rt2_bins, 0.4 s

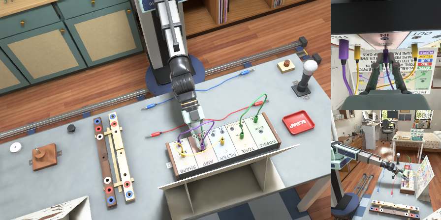R 897 -81 889, 80 0 -60, 0 100 0, 13. Base. Camera 1392 -210 1903, -56 3 -83, 26 96 -14

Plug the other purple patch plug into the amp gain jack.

0 128 128 119 128 128 128 255 128 128 128
